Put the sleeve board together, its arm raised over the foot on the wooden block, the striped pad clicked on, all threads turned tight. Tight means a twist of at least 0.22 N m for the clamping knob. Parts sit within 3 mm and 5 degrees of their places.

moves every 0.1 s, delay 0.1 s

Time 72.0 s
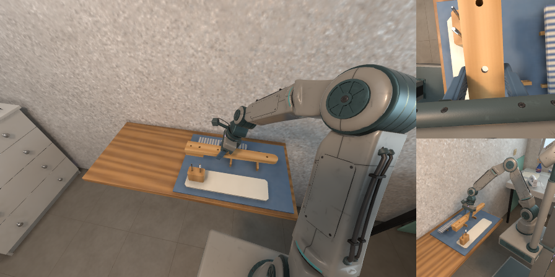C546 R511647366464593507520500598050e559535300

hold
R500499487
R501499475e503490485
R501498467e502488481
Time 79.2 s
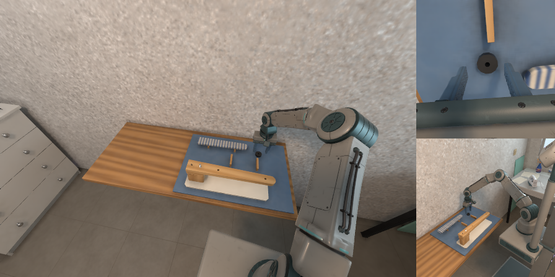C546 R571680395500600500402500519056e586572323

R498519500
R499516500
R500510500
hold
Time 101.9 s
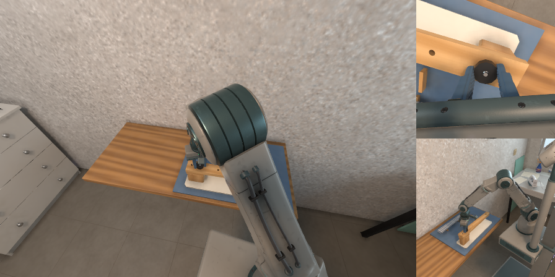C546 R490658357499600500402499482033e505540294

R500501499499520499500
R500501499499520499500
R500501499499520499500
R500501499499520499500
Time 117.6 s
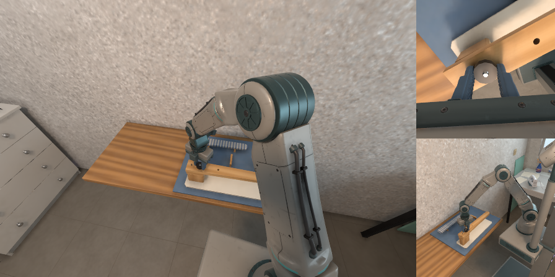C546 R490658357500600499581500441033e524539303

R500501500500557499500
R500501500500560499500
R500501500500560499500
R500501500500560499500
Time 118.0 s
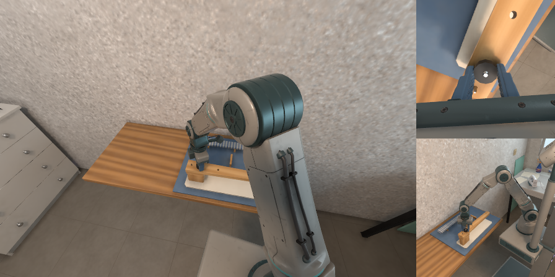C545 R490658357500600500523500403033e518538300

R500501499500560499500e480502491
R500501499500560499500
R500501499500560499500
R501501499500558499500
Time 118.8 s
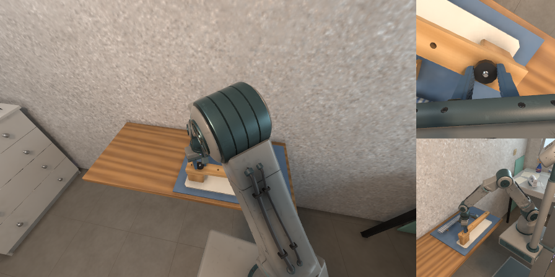C546 R490658357499600500405500467033e506540294

R500501499500520499500
R500501499500520499500
R500501499500519499500
R500501499500519500500
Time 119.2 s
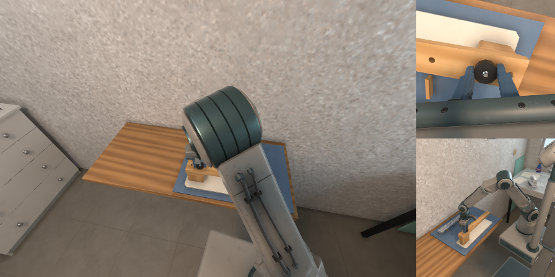C546 R490658357500600500400500495033e503541293

R500501499499520500500
R500502499499520500500
R500502499499520499500
R500502499500522499500
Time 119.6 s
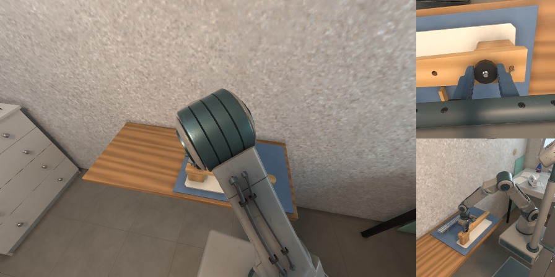C546 R490658357500600500403500522033e501541292

R500502499500535499500
R500502499499549499500e481508493
R500502499499558499500
R500502499499557499500
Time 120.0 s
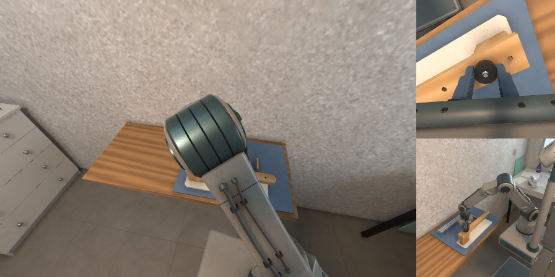C546 R489658357500600500423500564033e496543290

R500502499499540499500
R500502499499521499500
R500502499499510499500
R501502499499507499500e493505499
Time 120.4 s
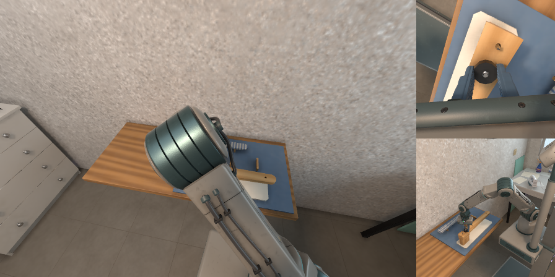C545 R490658357500600501471499596033e491545288

R501502499499507499500
R501502499499508500500
R500502499499513500500
R500502499499518499500
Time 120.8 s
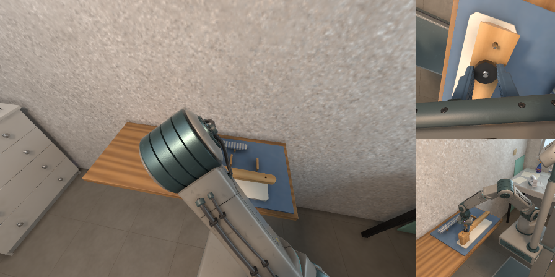C545 R490658357500600501481499598033e489546287

R500502499499521499500
R501502499499521500500
R501502499499522500500
R501502499499521500500
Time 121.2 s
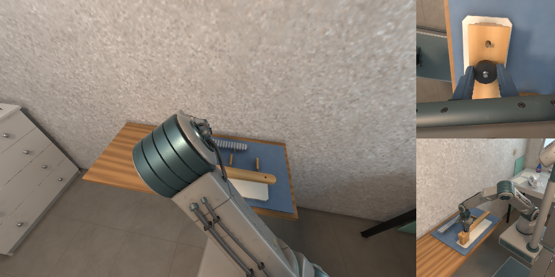C545 R490658357500600501508499600033e487548286

R501502499499517500500
R501502499499511500500
R500500500500500500500
hold
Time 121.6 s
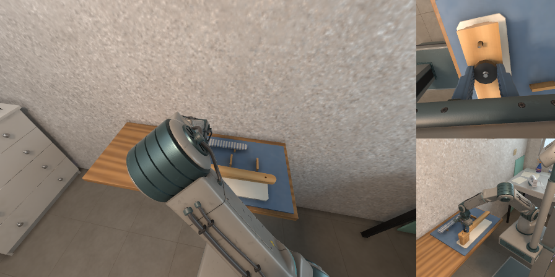C545 R490658357500600501531499595033e485549285

hold
hold
hold
R500500500500500500500
R500500500500507500500
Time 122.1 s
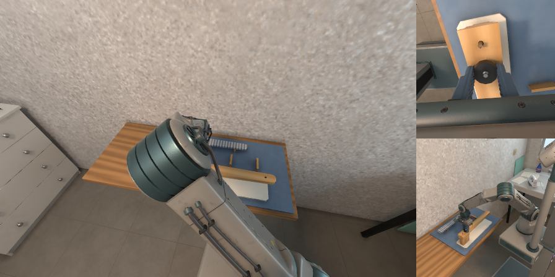C546 R490658357500600501528499596033e485549285

R500500500500515500500
R500500500500520500500
R500500500500520500500
R500500500500513500500
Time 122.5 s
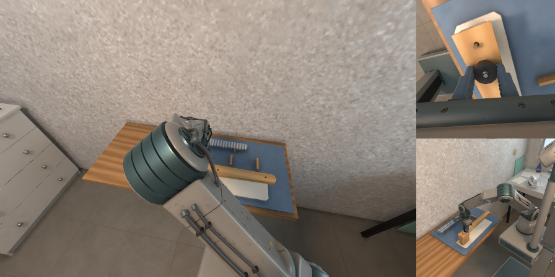C546 R489658357500600501546499589033e484550285

R500500500500506500500
hold
hold
R500500500500501500511
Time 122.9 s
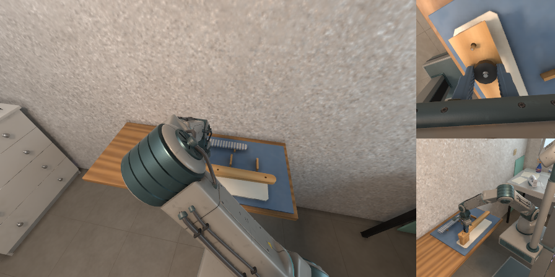C546 R489658357500600501552499585033e483551284

hold
R501500500500501500500
hold
hold
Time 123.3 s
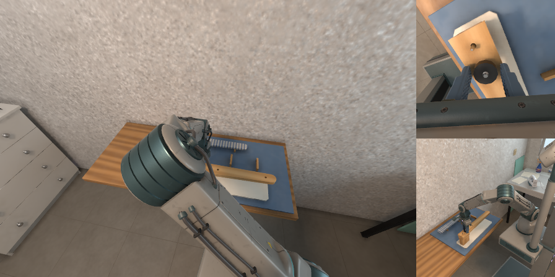C546 R490658357500600501553499585044e483551284

R500500500
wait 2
R500486501
R501475505500499501506
R503478522502496504500
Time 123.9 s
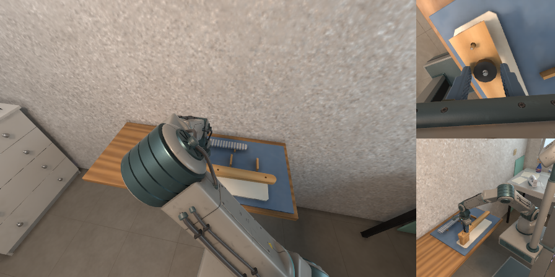C546 R490655358500600501553500585044e483550284

R506493540503493508507e514504529
R507507553504491510500e516513543
R508513555504490511505e519518548
R508515554504489511500e523521549
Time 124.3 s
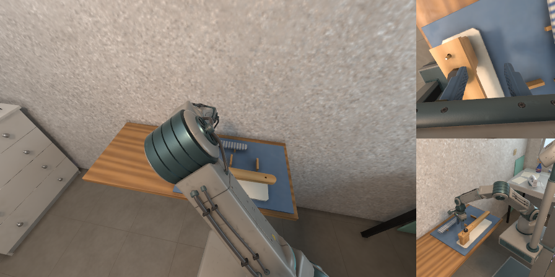C546 R492653373489599504544501590061e489550293

R508515554504489512506e525524549
R507516555505490512500
R507516555505490512505
R508519553505491511500
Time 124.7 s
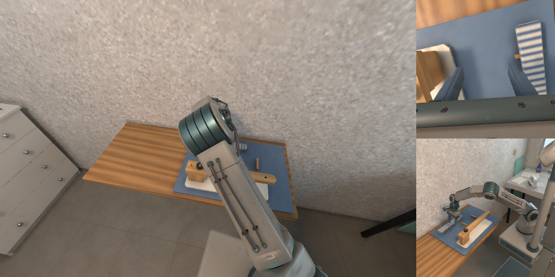C546 R495659395474596507531502595072e498560312

R508523550504492510500
R506529541503494507500
R505532531502496505500
R503529520
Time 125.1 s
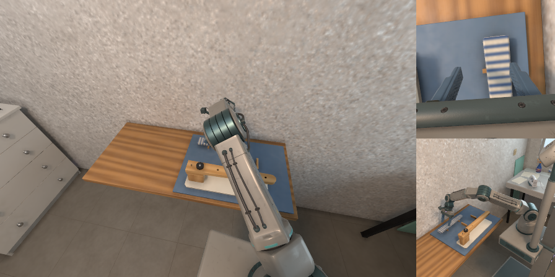C546 R498669413463592507520501598071e510576328

R502522513
R500513506
R500505501501500500500
R500500500
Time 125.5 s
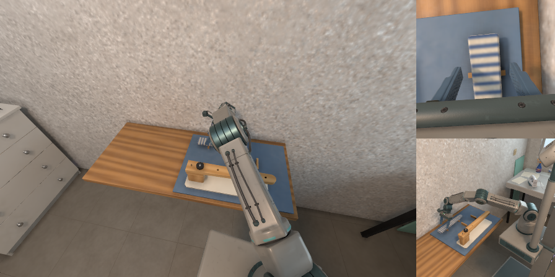C546 R498677418461592507519501598071e514586334

hold
hold
R511502498e502500501
R523504495e505498501
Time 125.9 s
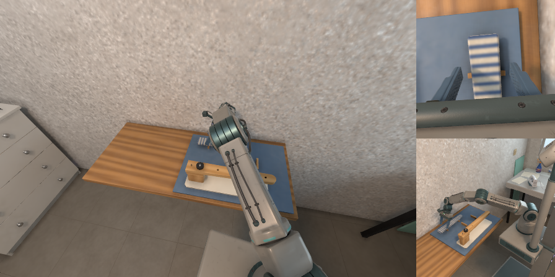C546 R498677418461592508519500598071e514586334

R533505493
R534506493500499500500
R530508494
R522510496
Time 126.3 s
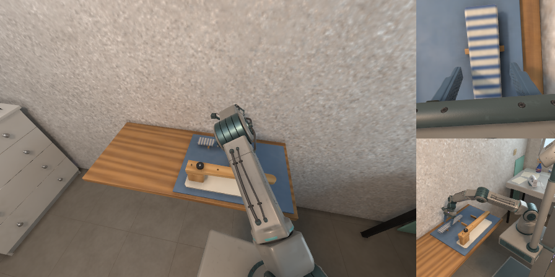C545 R511679415461592508518500598071e517584335

R512511498
R505512499
R501509499
hold
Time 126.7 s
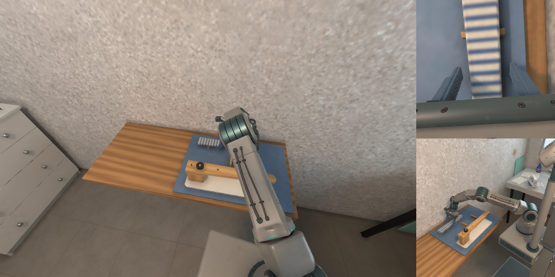C546 R516684414461592507518500598071e521586336

hold
hold
hold
R500500500500500500460
R500500500500500500460
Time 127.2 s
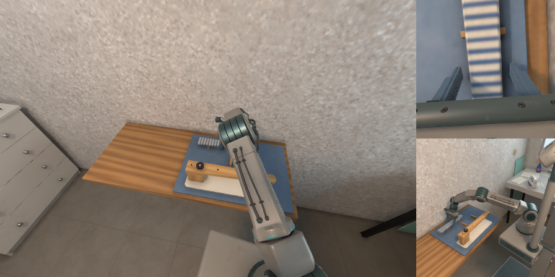C546 R515684414461592507518500598071e521586336

R500500500500500500460
R500500500500500500490
R500492500500500500490
R501479500500500500490
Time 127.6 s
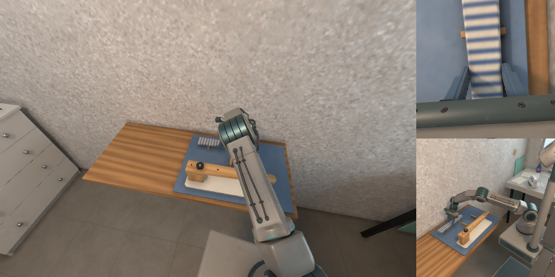C546 R515684414461592507518500598047e521586336

R501464498
R502453494
R504449487e496463483
R507451476e494459478
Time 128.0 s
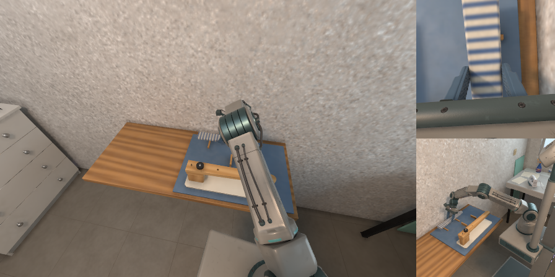C546 R516669413461592508518500598047e520578333

R509461465
R512471456
R514482450
R514490446
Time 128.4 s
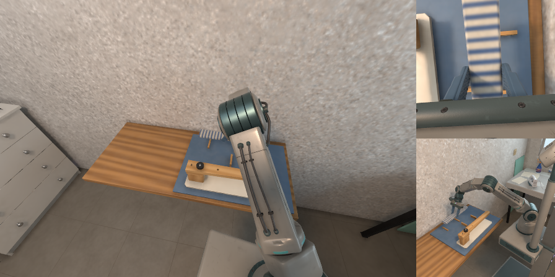C546 R520654399461592508519499598047e519560323

R515495445
R515496445e503470472
R515496448e504474473
R513497452
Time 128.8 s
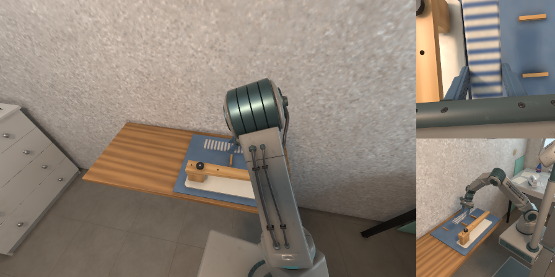C546 R526652377461592508519499598047e520546310

R511498461
R509498471
R505499482
R502500491
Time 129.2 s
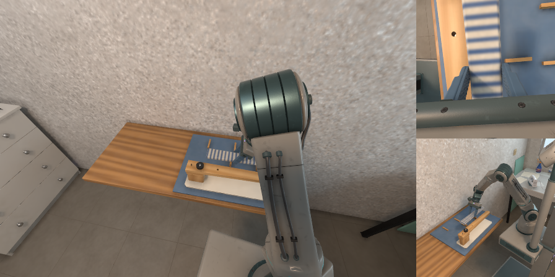C545 R530651363461592508519500598047e523538302

hold
hold
hold
R503502488
R505504475
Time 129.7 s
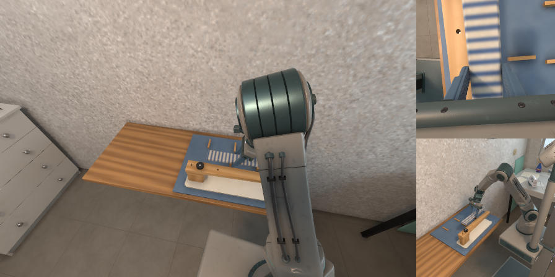C546 R530651361461592507519500598047e523537300

R506505468
R504505472
R502509484
R501512494
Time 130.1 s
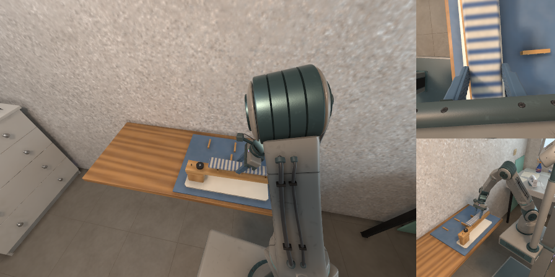C545 R532653351461592508519500598047e526533296

R501512499
R501510500
hold
hold
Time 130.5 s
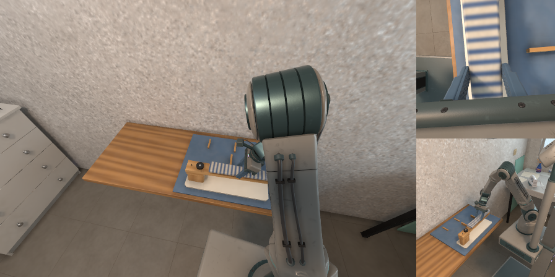C546 R532657349461592507519500598047e526535298

hold
R500503500e496503503
R500506500
R500508500
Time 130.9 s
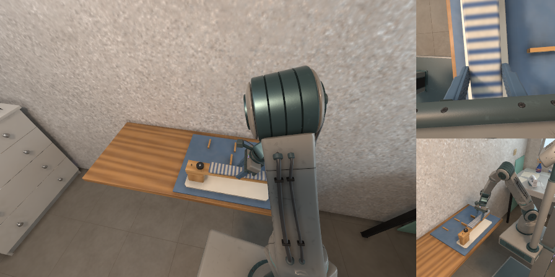C545 R532658349461592507519500598047e525535299

R500510500
R500511500
hold
hold
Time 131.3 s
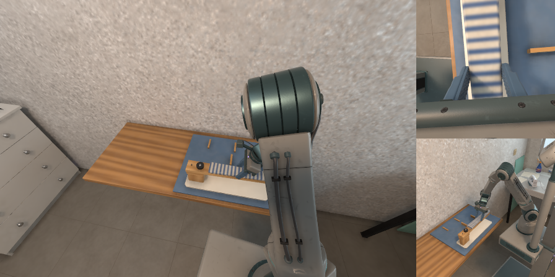C545 R532658350460591508519500598048e525536301

R501507500
R501504500
R501502500
R501499500
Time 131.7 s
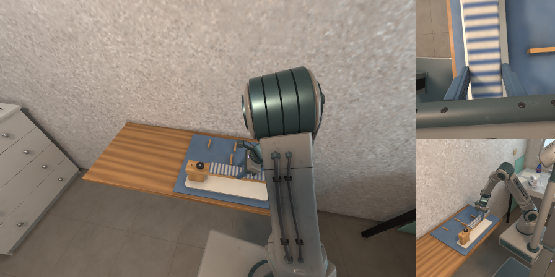C545 R532658349460591508519500598047e525536300

hold
hold
R501499500500500499528
hold
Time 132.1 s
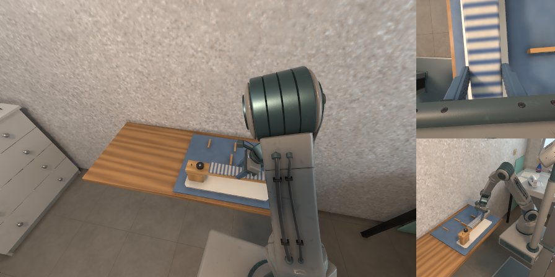C546 R532658349460591508519500598053e525536299

hold
hold
R500498500
R503489500
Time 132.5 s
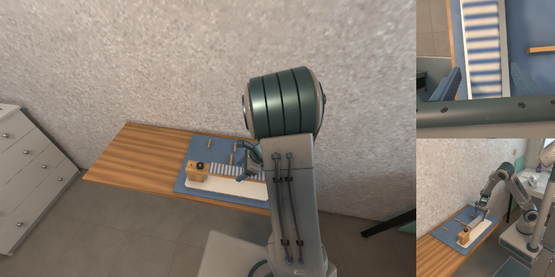C546 R532658349461592508519500598075e525535299

R506477499
R509465499
R510458498
R510458499
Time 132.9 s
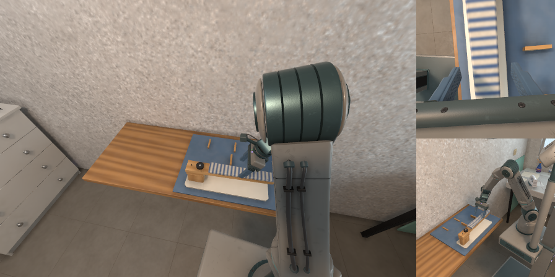C546 R535648349461592508519500598075e527531293

R508463498500500501500
R506472499e506492482
R505480499
R502490500
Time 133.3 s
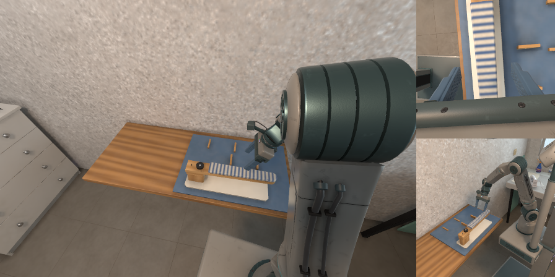C545 R538634348460591508519500598075e531526282

R501496500
hold
hold
hold
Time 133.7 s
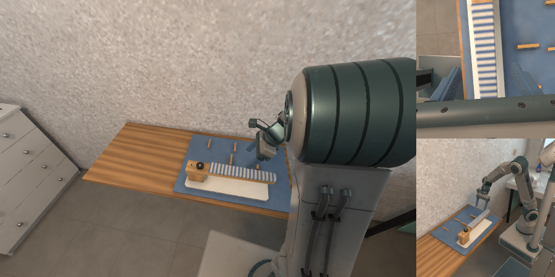C546 R538632348460591508519500598075e532525280

hold
hold
hold
hold
